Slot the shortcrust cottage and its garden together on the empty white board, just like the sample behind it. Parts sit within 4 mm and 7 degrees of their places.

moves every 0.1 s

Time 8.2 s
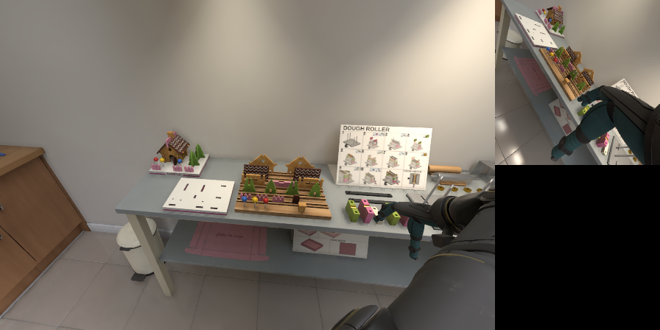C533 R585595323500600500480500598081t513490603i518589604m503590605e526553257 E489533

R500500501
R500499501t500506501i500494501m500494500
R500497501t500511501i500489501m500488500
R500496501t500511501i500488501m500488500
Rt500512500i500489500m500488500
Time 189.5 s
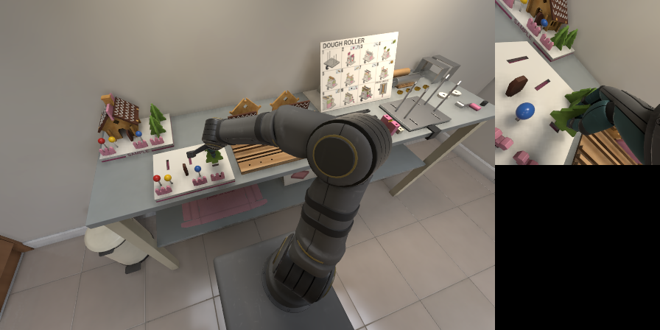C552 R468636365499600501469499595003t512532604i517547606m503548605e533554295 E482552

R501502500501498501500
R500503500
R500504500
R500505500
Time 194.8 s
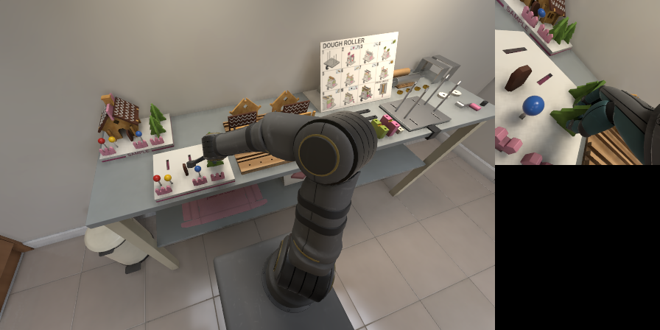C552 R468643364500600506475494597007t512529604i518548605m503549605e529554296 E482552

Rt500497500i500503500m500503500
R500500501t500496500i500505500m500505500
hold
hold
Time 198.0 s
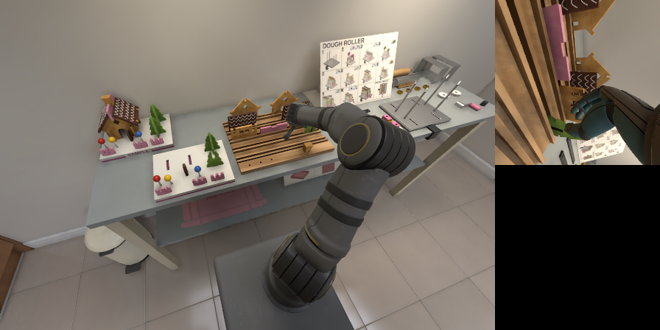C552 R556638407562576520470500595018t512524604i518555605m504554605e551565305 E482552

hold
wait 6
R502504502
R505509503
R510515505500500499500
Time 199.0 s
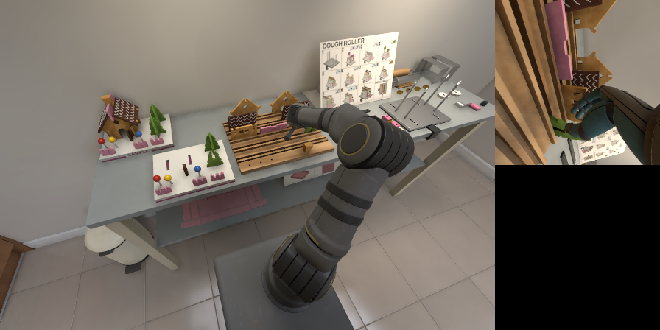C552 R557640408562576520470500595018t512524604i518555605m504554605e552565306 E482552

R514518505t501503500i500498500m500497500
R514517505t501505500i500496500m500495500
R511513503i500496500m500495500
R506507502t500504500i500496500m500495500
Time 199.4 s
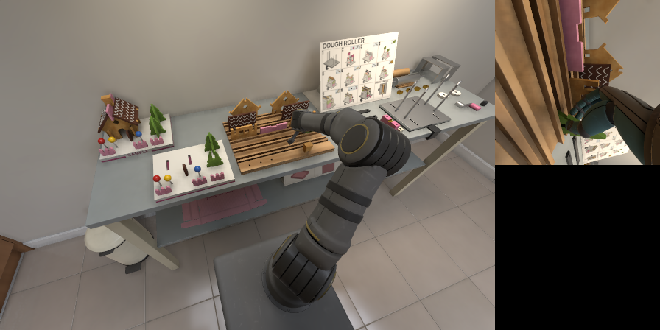C552 R562646409563575520470500595009t513529604i518551605m504550605e554569309 E482552

Rt500504500i500495500m500495500
Rt500504500m500495500
Rt500499500i500495500m500500499
Rt500502499i500498500m500498499
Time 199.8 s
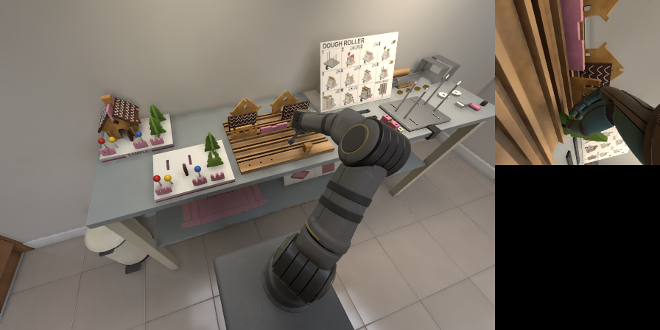C552 R562646410563575520470500595006t513529605i518547606m504547605e554569309 E482552

Rt500507498i499497499m500497499
Rt501513496i499495498m500495499
Rt502516495i499493497m500495498
hold
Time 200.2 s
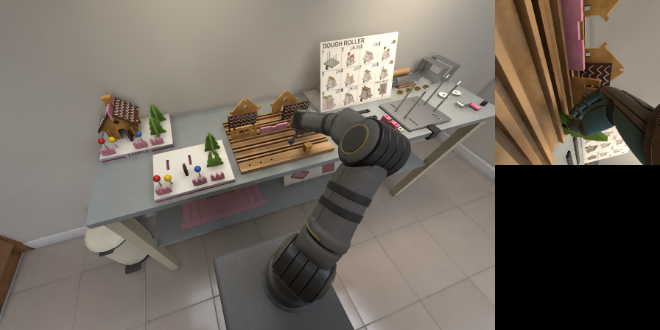C552 R562646410563575520470500595003t513531604i517547605m504547606e554569309 E482552

R500500500i500492496m500494497
Rt501514495
hold
hold
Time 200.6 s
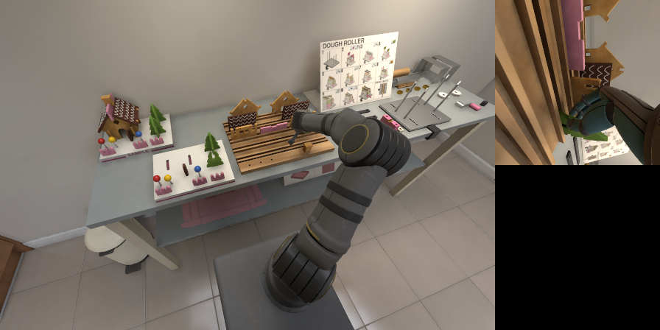C552 R562646410563575520470500595003t513531604i518547605m503547606e554569309 E482552

R500493500
R499485500
R493474496500498500500
R484468491500496500500
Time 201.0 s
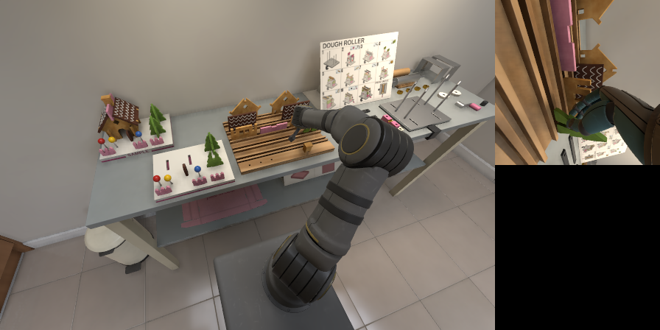C552 R561640409563575521469500595003t513531604i518547605m503547606e553567307 E482552

R471469484500491500500e487478475
R461475478500485500500e485477471
R458483475500481500500
R459489476500479500500
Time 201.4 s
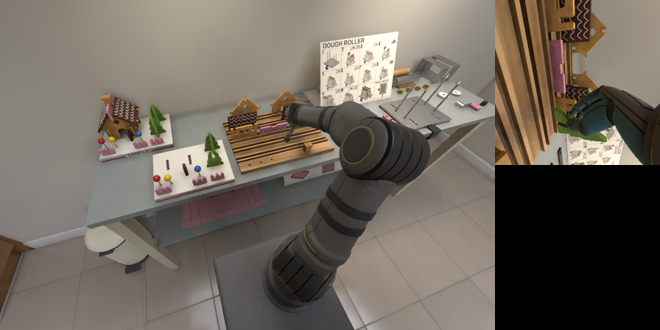C552 R547631401558575532452500587003t513531604i518547605m503547606e547558297 E482552

R461492477499478500500
R463493478499478501500
R463494478499478501500e492491477
R463495478500478501500e513498480
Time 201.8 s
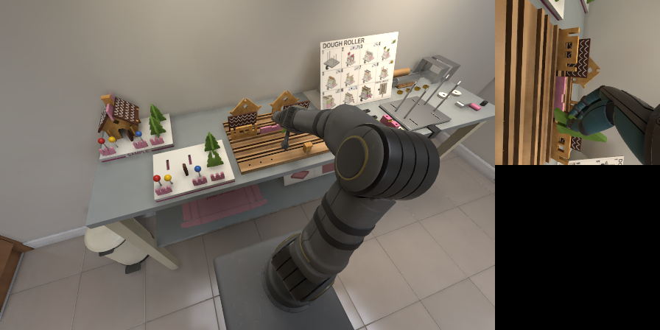C552 R533628394547576546429500571003t513531604i518547605m503547606e541553288 E482552

R463495479500478500500e537507483
R464492479500478500500e553516487
R464490479500478500500
R464490479500478501500
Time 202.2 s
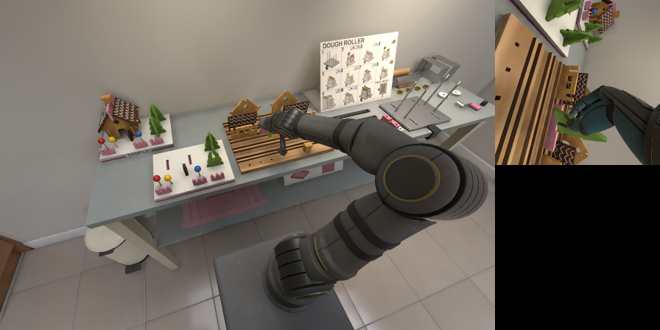C552 R519626386533575557413501549003t513531604i518547605m503547606e555557283 E482552

R464490479500478501500
R464491479500478501500
R464492480500477500500
R463493480500477500500
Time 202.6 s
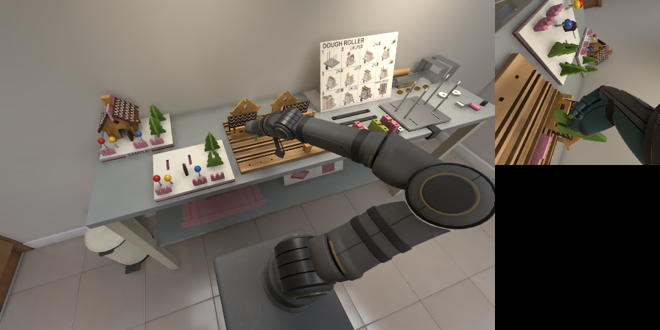C552 R505623379515575564403500523003t513531604i518547605m503547606e571568285 E482552

R463493480500478500500
R463492480500478501500
R464492480500478500500
R464492480499478500500
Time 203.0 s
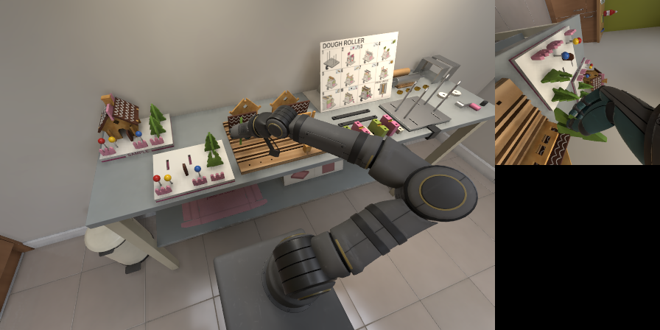C552 R491620371497575566400500495003t513531604i518547605m503547606e578579292 E482552

R460492478499479500500
R456492476499480500500
R456493477500485501500
R462496480500490500500
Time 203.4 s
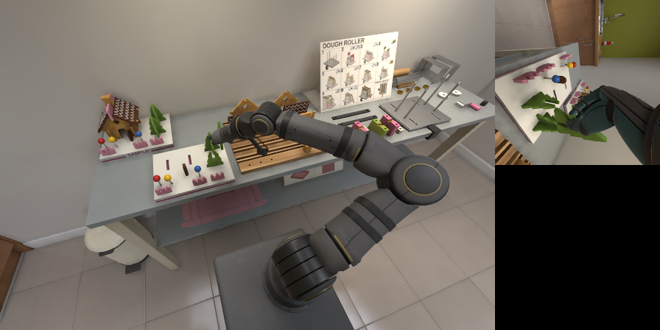C552 R475617362482575563404500473003t513531604i518547605m503547606e576583301 E482552

R474503486500495500500
R486508492
hold
R499503500
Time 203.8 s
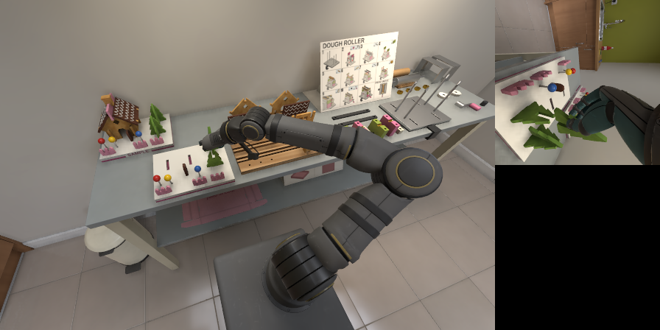C552 R470619359481576563405500470003t513531604i518547605m503547606e572580303 E482552

R500501501500500501500
hold
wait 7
R500500500
R500501500501499499500
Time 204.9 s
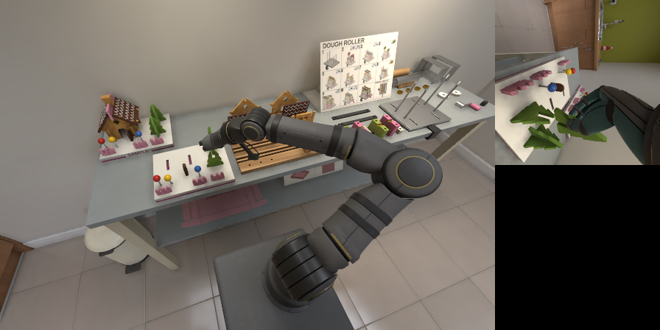C552 R470619360480575563405500470003t513531604i518547605m503547606e573581303 E482552

R500502500
R500502500502499498500
R500501499
R500501499502499499500
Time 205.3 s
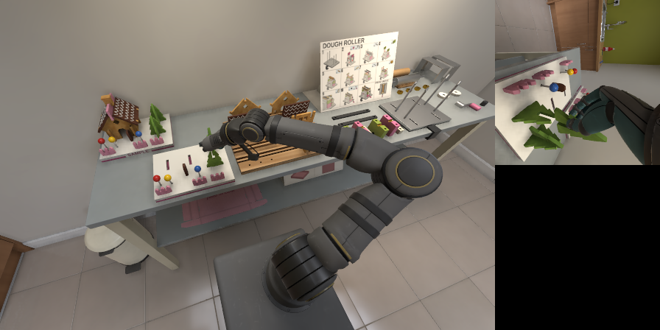C552 R470620359481575564405502469003t513531604i518547605m503547606e572580303 E482552

R500501500502499499500
R500502500
R500502500501499499500
R500502500501499499500
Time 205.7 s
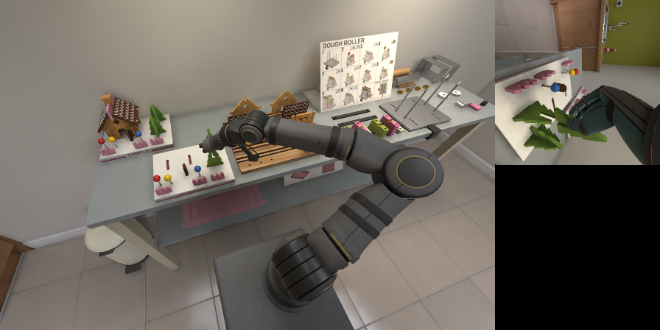C552 R470621359481573565405504468003t513531604i518547605m503547606e572580303 E482552

R500503500501499499500
R500505500
R500506500
R500506500
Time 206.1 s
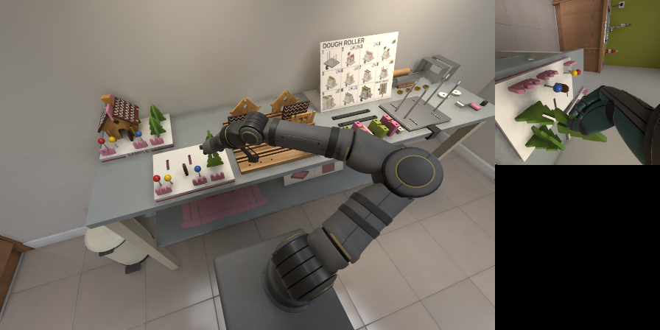C552 R470622359481573566406505467003t513531604i518547605m503547606e572580303 E482552

R500506500
R500507500t500514495i499492498m501493497
R500507501
R500506501
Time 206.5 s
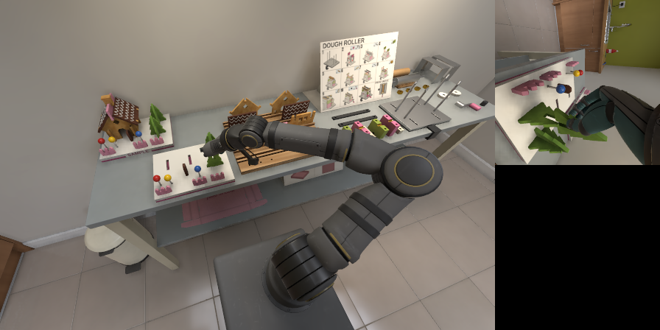C552 R470625359481573565406505467003t513531604i518547605m504547606e572580303 E482552

R500506501
R500506500
R500507500
R500506500
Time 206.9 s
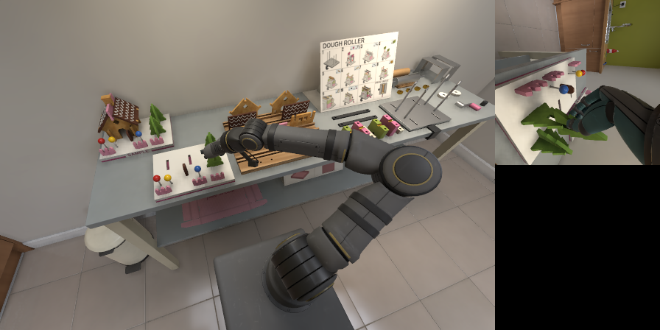C552 R470627359481573566406505467003t513531604i518547606m504547606e572579303 E482552

R500506500
R500507500
R500507501
R500506501
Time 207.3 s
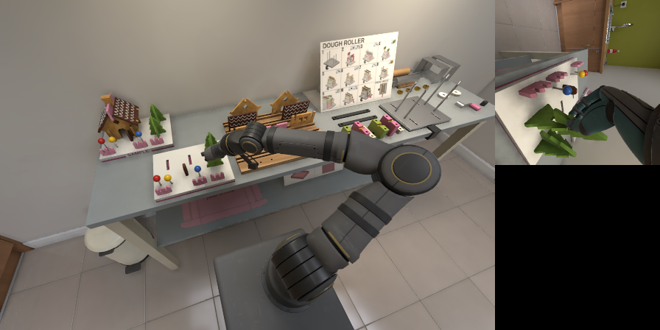C552 R470630359481573566406505467003t513531604i518547606m504547606e571579304 E482552

R500506501
R500506500
R500507500
R500506500
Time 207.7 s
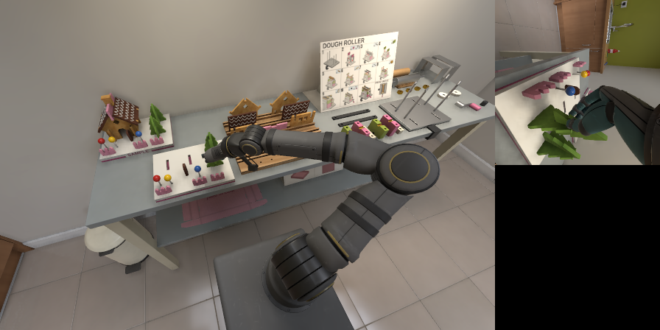C552 R470632359481573566406505467003t513531604i518547606m504547606e571579304 E482552

R500507500
R500506500
R500506500
R500506501
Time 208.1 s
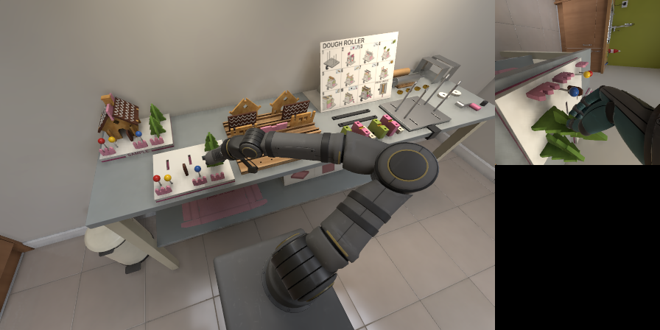C552 R470634359481573566406505467003t513531604i518547606m504547606e570578304 E482552

R500507501e500502502
R500507501
R500506500
R501506500
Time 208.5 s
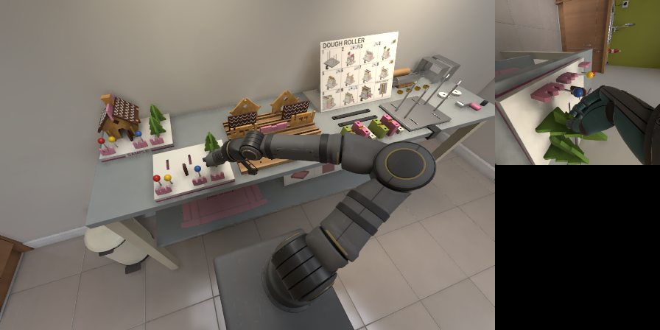C552 R470637359481573566406505467003t513531604i518547606m504547606e570579305 E482552

R501506500
R500507501
R500506501
R500507500
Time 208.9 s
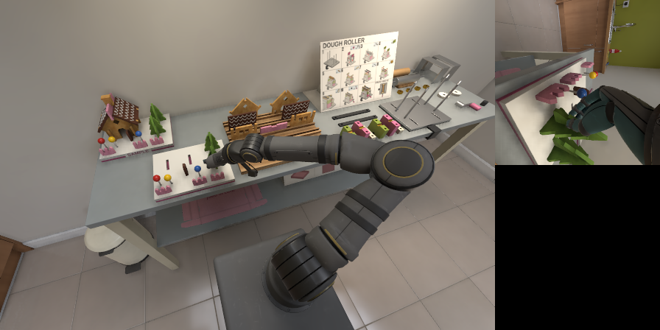C552 R470639359481573566406505467003t513531604i518547606m504547606e569578305 E482552

R500506500
R500506500
R500506500
R500507500t501514495i499492496
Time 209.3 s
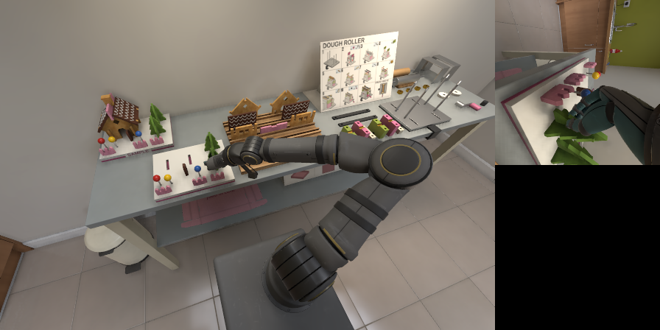C552 R470642359481573566406505467003t513531604i518547606m504547606e568577305 E482552

R500505500
hold
hold
R500501501
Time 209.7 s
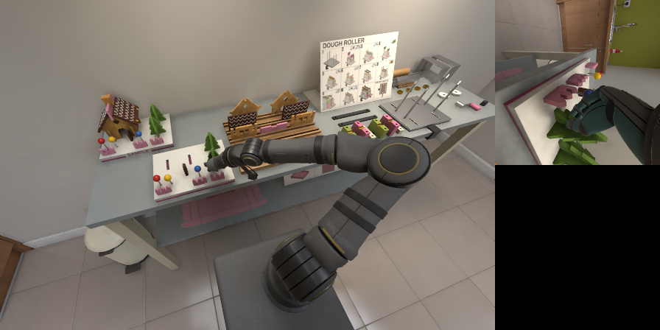C552 R470643359481573566406505467003t512531604i517547605m504546606e567576305 E482552

hold
hold
Rt501507498i500496499m500497499
Rt500501500i500500501m500499500
Rt500499500i500501500m500501500
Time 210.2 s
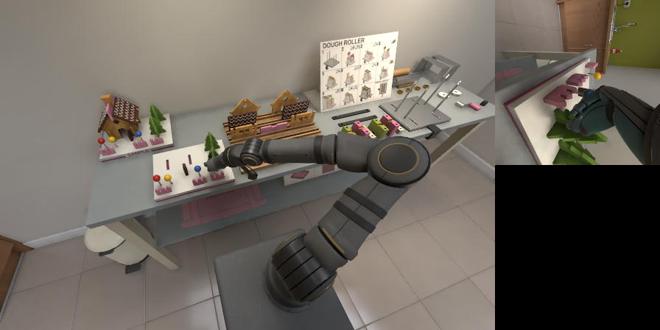C552 R470643359481573566406505467005t512530605i518548606m504547606e567576306 E482552

Rt500499500i500502500m500502500
Rt500498499i500502499m500503499
Rt500498500i500503500m500503500
Rt500495500i500506500m500507500
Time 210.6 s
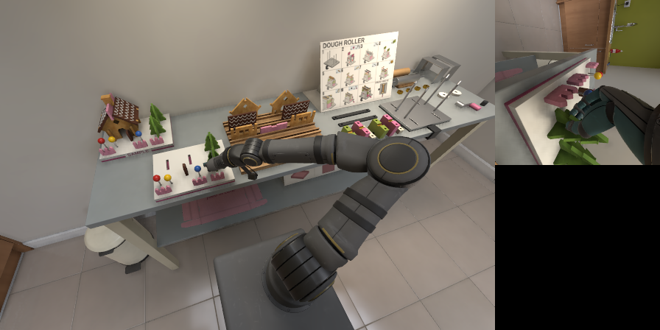C552 R470643359481573566406505467010t512528605i518550605m504550606e567576306 E482552

Ri500504500
Rt501497500i500503500m500504500
hold
R501497498
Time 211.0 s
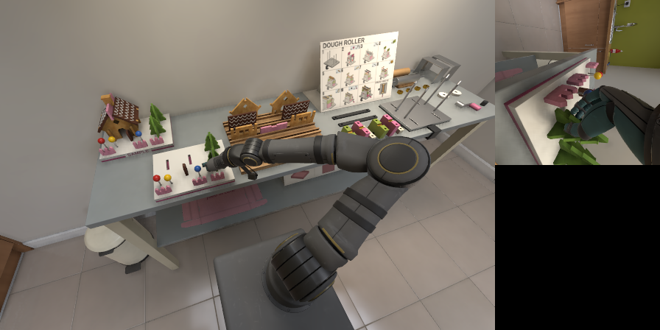C552 R470643359481573566406505467018t513524605i518554605m504555606e567576306 E482552

R502492493m500500499
R503484486500502500500
R502476479498505501500
R498475477496509502500
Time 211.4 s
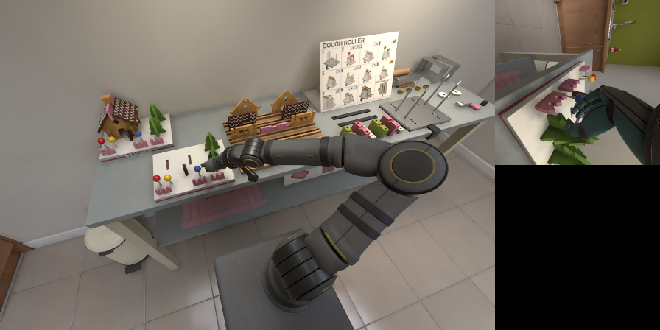C552 R471637353483574565405504471018t513524605i518554605m504555605e568573300 E482552

R493479481493514504500
R488486487492517505500t500494500i500506500m500505500
R485491492491519506500t500493500i500507500m500507500
R484494494490519506500i500506500
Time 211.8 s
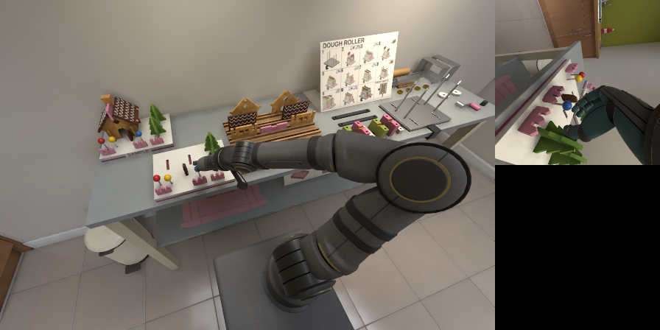C552 R467631348492579561400496492028t513519605i518560605m504560605e557559288 E482552

R483496496490520506500
R483496497490520506500
R483497497491519505500
R484498498491518505500
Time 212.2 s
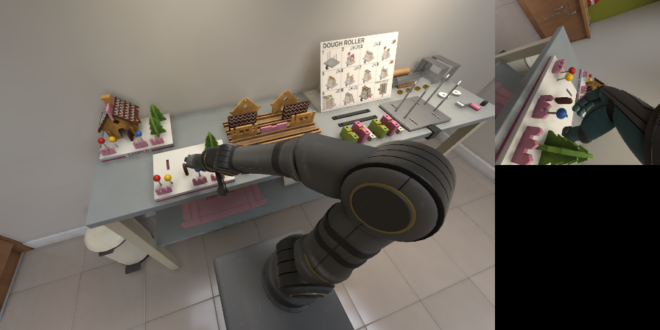C552 R461630347500586551402490517032t513517605i518561605m504562605e539550277 E482552

R486500498492516504500
R487500499493514504500
R487499500494514505500
R486498500494517505500
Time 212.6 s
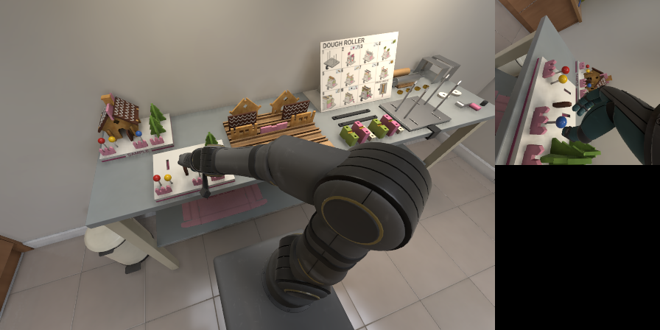C552 R456631346505591542408488536032t513517605i518561605m504562605e530549275 E482552

R484498500493519506500
R483499500491520506500
R483499501490520506500
R483500501490520506500
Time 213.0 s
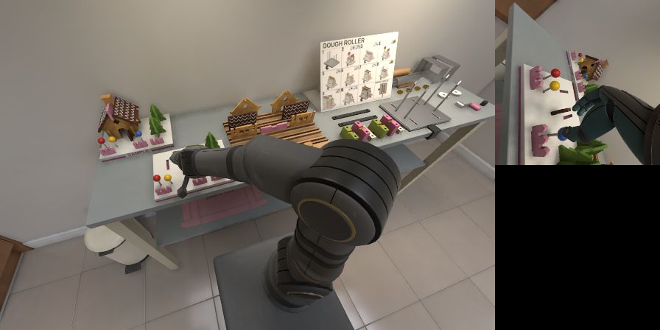C552 R450630345507595530421487560032t513517605i518561605m504562605e524549276 E482552

R484500501491519506500
R484500500491519506500e474502494
R484499501491519505500e470504490
R482498500491520506500e468505487
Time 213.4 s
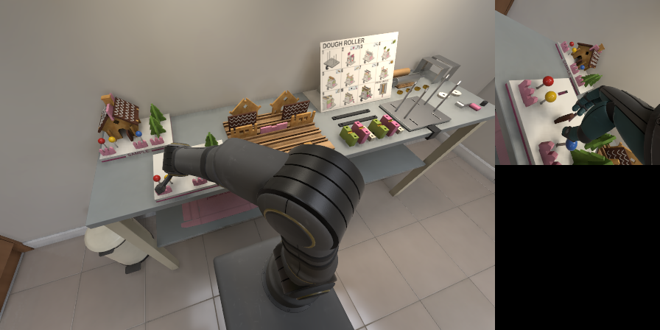C552 R444631345507598517438490578032t513517605i518561605m504562605e515550275 E482552

R482498501491521506500e469508488
R484500501491520506500e472508491
R482501501491519505500e472510493
R479502500492517505500e470512494
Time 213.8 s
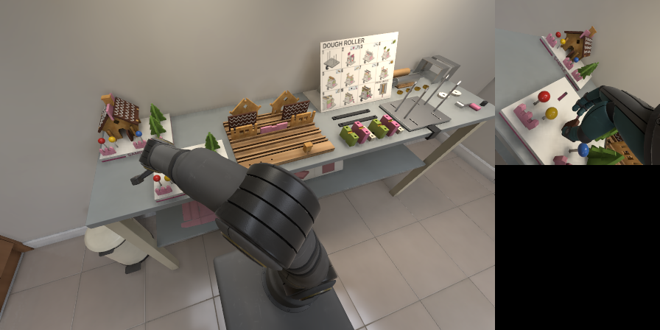C552 R437631345502600505461496592032t513517605i518561605m504562605e504553271 E482552

R480505499494513504500e473512495
R485509499496508502500e479510496
R493510500
R498507501
